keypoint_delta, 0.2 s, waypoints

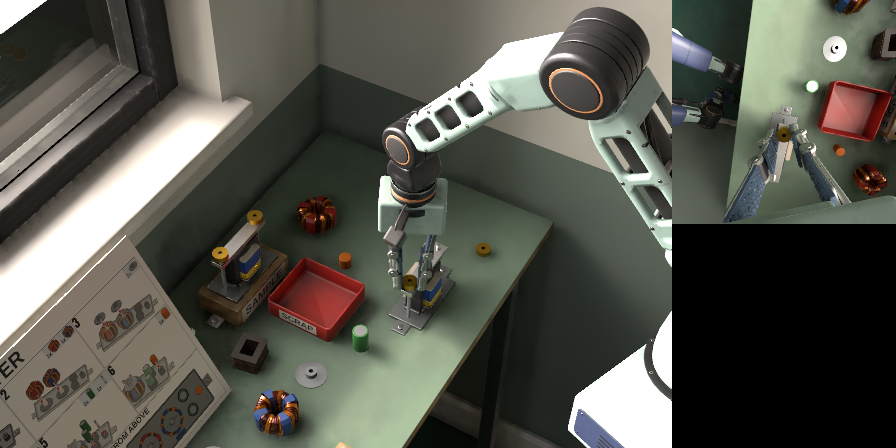R 81 1254 1084, 0 100 0, -100 0 9, 22. Camera 2120, -2 72 69, 100 3 0

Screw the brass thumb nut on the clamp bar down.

R501502500485500489514500514
